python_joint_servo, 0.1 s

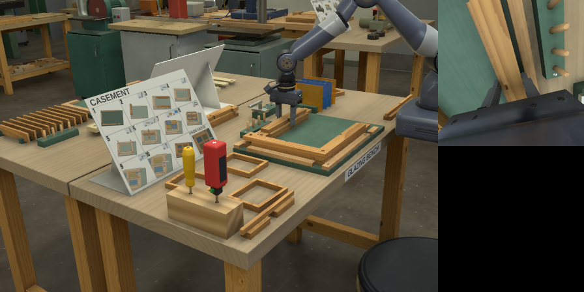R joints -34 57 69 0 54 124, 510 307 46, 0 0 -100, 100 0 0, 45. Torso joints 571. Base. Camera -347 1777 642, 58 -72 -38, -79 -61 -4
arm.servo_j([-0.596, 0.989, 1.207, 0.004, 0.944, 2.161])
arm.gripper.move(0.045)
torso.move(0.571)
base.move(0.000, 0.000, 0.000)

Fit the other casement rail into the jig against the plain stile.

arm.servo_j([-0.591, 1.006, 1.174, 0.003, 0.960, 2.158])
arm.gripper.move(0.035)
